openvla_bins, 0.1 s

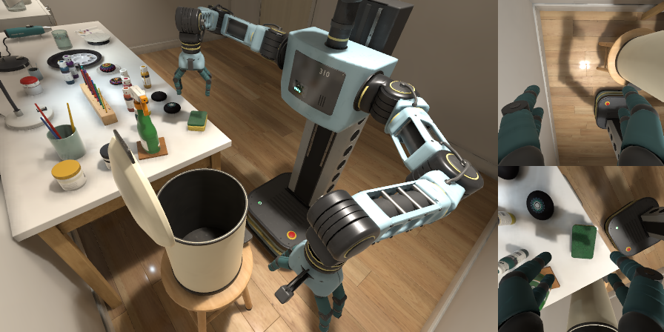R -197 -273 903, -9 72 69, 99 1 12, 81, tips 19 -49 131, 19 49 131, -19 49 131, -19 -49 131. L 103 230 480, -7 71 71, -63 -58 52, 112, tips 19 66 131, 19 -66 131, -19 -66 131, -19 66 131. Camera 1360, 7 -71 -70

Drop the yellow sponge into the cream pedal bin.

127 136 136 128 130 130 186 128 128 128 128 128 128 128 128 128 128 128 128 128 128 128 128 128 128 255 128 128 128 128 128 128 128 128 128 128 128 128
